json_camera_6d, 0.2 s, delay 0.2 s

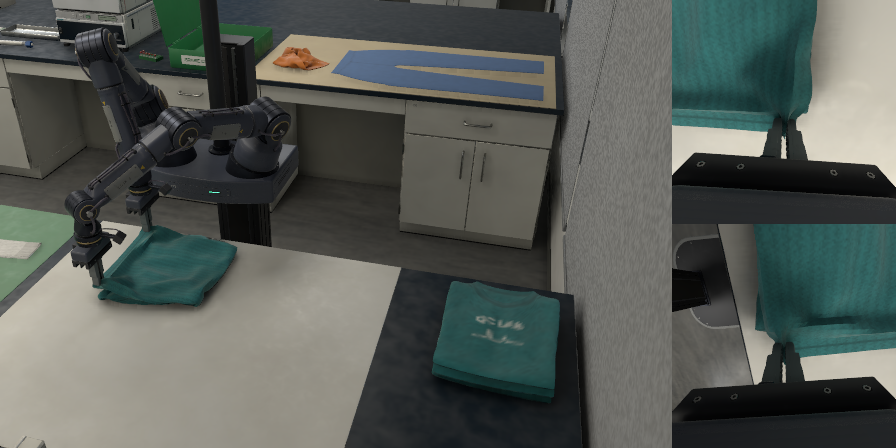R -563 8 2012, 0 85 53, -26 51 -82, 4. L -633 147 1793, -1 85 53, -26 51 -82, 5. Base. Camera 1128, 0 -85 -53
{"right": {"position": [-0.563, 0.008, 2.012], "rotation": [0.966, 0.137, -0.217, -0.257, 0.513, -0.819], "gripper": 0.004}, "left": {"position": [-0.633, 0.147, 1.793], "rotation": [0.965, 0.147, -0.218, -0.262, 0.511, -0.819], "gripper": 0.005}, "base": [0.000, 0.000, 0.000]}

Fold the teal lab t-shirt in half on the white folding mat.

{"right": {"position": [-0.541, -0.017, 1.990], "rotation": [0.964, 0.141, -0.224, -0.264, 0.513, -0.817], "gripper": 0.000}, "left": {"position": [-0.609, 0.122, 1.770], "rotation": [0.965, 0.145, -0.217, -0.261, 0.512, -0.818], "gripper": 0.000}, "base": [0.000, 0.000, 0.000]}
